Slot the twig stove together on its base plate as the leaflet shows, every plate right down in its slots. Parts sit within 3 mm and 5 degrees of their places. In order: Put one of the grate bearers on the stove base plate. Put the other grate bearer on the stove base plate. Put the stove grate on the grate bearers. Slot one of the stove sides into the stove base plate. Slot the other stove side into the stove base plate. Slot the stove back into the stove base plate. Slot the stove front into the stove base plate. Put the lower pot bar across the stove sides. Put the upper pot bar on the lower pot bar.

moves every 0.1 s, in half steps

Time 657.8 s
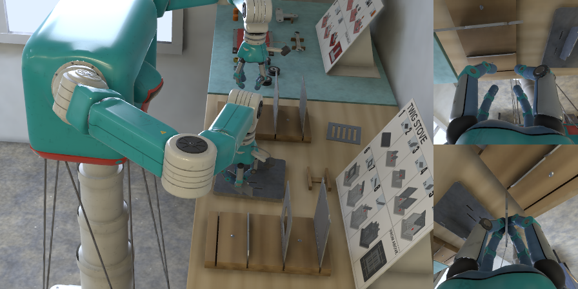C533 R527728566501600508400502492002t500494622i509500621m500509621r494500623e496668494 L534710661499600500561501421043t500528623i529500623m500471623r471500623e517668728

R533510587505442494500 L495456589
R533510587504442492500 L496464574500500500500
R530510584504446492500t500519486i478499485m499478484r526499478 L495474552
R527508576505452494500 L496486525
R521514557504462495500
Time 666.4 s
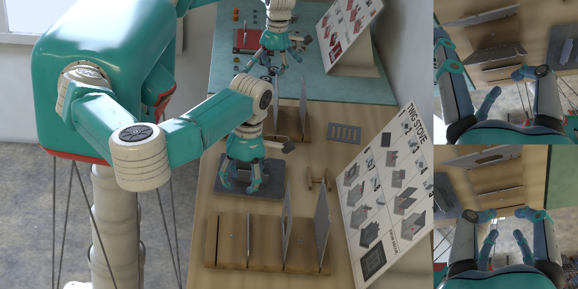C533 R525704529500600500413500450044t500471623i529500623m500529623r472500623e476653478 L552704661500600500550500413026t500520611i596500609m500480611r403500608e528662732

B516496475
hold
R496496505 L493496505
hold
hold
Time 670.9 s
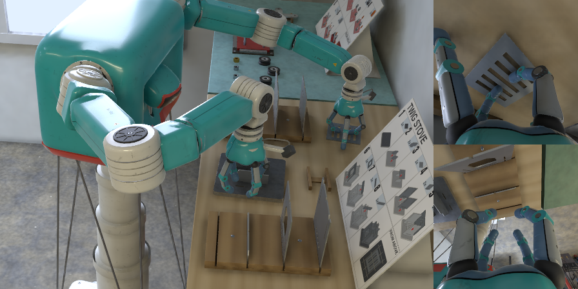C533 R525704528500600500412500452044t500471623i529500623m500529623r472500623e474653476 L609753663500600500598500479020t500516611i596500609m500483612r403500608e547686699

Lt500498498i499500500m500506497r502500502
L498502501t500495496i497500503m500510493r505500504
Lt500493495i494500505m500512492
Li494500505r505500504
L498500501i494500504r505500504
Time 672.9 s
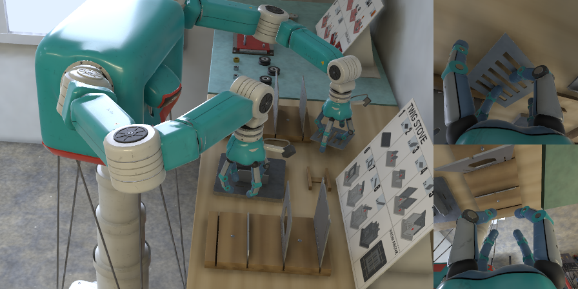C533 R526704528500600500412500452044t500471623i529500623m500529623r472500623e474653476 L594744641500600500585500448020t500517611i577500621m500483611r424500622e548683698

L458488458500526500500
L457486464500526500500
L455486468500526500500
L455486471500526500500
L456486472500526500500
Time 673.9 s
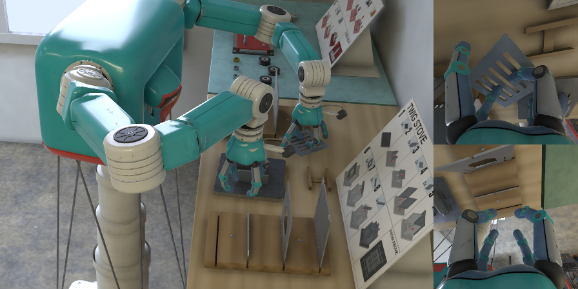C533 R526704528500600500412500452044t500471623i529500623m500529623r472500623e474653476 L571739625500600501550501413020t500517611i575500622m500483611r424500622e549682694

L455488471500526500500
L455488471500526500500
L452488470500526500500
L451488469498526501500
L451490469498526501500
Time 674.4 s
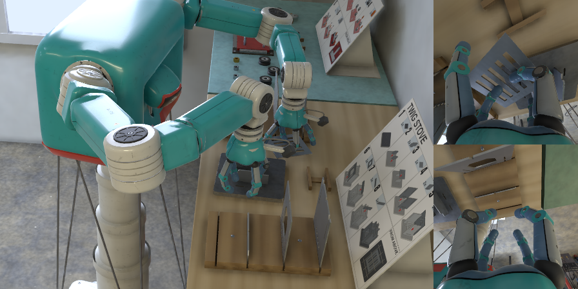C533 R526704528500600500412500452044t500471623i529500623m500529623r472500623e474653476 L558736616500600500527500404020t500517611i575500622m500483611r424500622e550681689

L448490468500526500500
L447490467500526500500
L444492466500526500500
L443494464500526500500
L447494467500526500500
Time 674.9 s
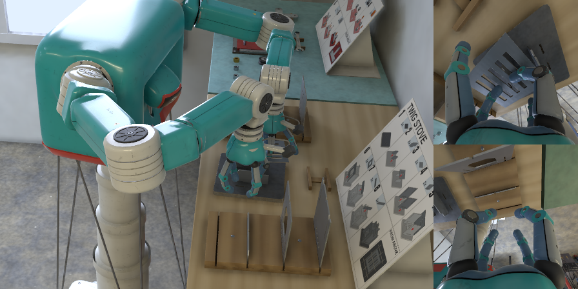C533 R526704528500600500412500452044t500471623i529500623m500529623r472500623e474653476 L544735607500600500502500400020t500517611i575500622m500483611r424500622e550682680

L451494469500524500500
L457498474500518500500
L466502480500514500500
L479506488500510500500
L491510494
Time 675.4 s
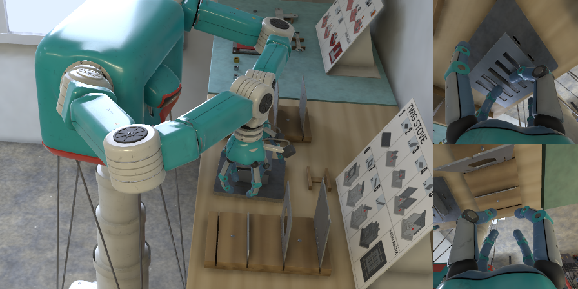C533 R526704528500600500412500452044t500471623i529500623m500529623r472500623e474653476 L535736601500600500488500401020t500517611i575500622m500483611r424500622e550682672

L497508500
hold
hold
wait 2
L498498501
L498504501
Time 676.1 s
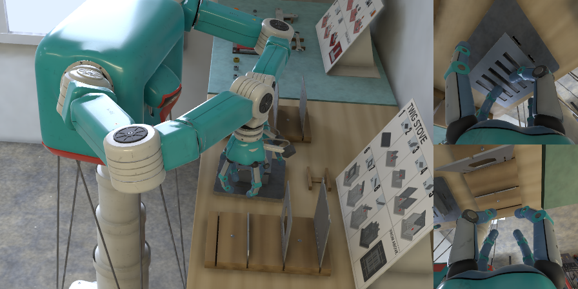C533 R526704528500600500412500452044t500471623i529500623m500529623r472500623e474653476 L535738601500600500488500401020t500517611i575500622m500483611r424500622e550683672

L498508501
L497508502
L497506502
L498506501500500497500
L498508501
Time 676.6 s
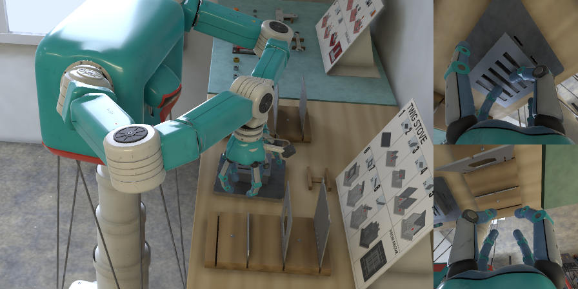C533 R526704528500600500412500452044t500471623i529500623m500529623r472500623e474653476 L535741602501600500488500401020t500517611i575500622m500483611r424500622e549685672

L498508501
L498508501
L498508501
L498504501
L498496501
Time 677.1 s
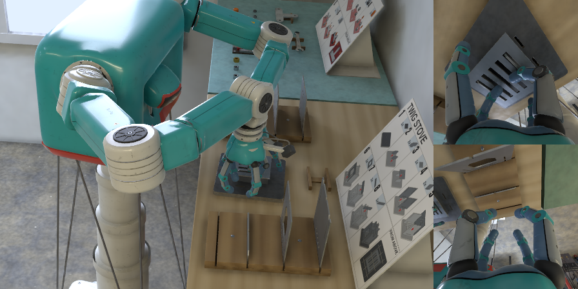C533 R525704528500600500412500452044t500471623i529500623m500529623r472500623e474653476 L535743602501600500488500401020t500517611i575500622m500483611r424500622e549686673

hold
hold
hold
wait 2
Lt500494497m500510494
Lt500498499m500504498
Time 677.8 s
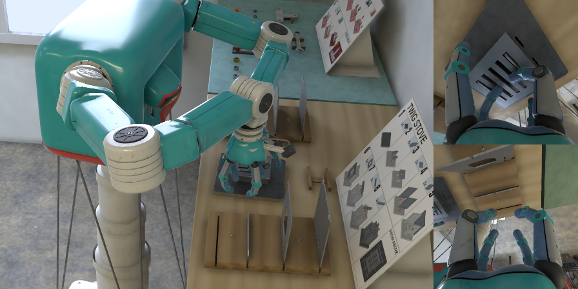C533 R526704528500600500412500452044t500471623i529500623m500529623r472500623e474653476 L535743602501600500488500401020t500517611i575500622m500483611r424500622e549686673

Lt500501500m500499500
L500498500t500502500m500498500
Lt500504500i501500499m500495500r499500499
Li508500496r492500496
Lt500503500
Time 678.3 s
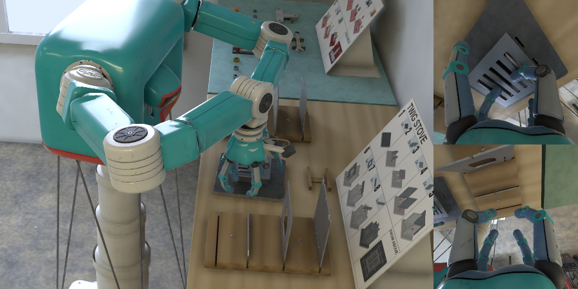C533 R526704528500600500412500452044t500471623i529500623m500529623r472500623e474653476 L535743602501600500488500401025t500519611i579500620m500480611r421500620e549686673

L497498500r494500497
hold
Lt500502501m500499501
hold
hold
hold
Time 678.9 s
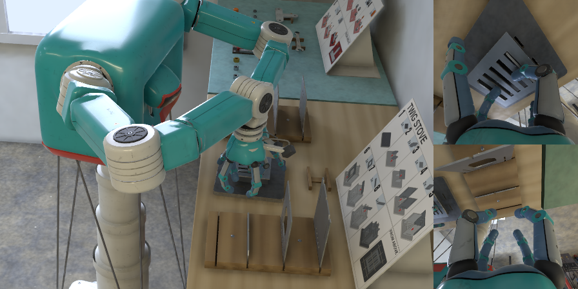C533 R526704528500600500412500452044t500471623i529500623m500529623r472500623e474653476 L535743602501600500488500401028t500521611i583500618m500479611r417500618e549686672

L498496501
L498492501
L498472501
L500452503t500499500i507500496r494500496
L504446512i510500493r490500493
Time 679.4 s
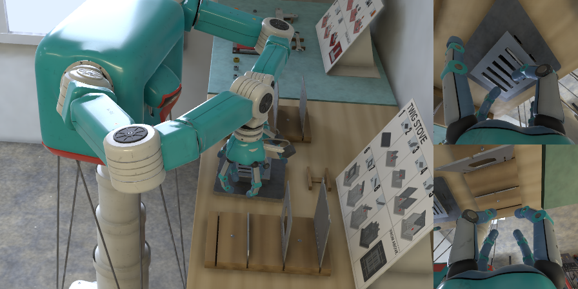C533 R526704528500600500412500452044t500471623i529500623m500529623r472500623e474653476 L535736602501600500488500401029t500521611i586500617m500479611r414500617e550683673

L510450527i509500493r490500493
L519452551i507500494r492500494
L524454571500500503500i505500496
L529454585i504500497r497500497
L530452587
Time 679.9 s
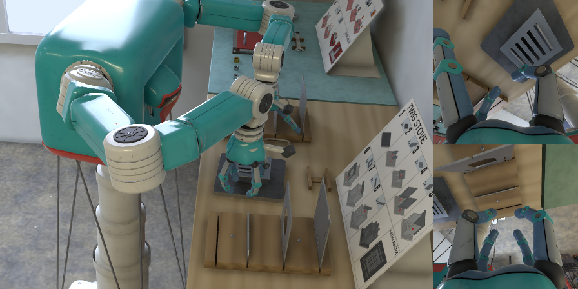C533 R526704528500600500412500452044t500471623i529500623m500529623r472500623e474653476 L542724619500600500488500401028t500521611i596500609m500479611r405500610e551675689

L530452587
L531452588
L531452588r498500498
L530452587
L530452587r498500498
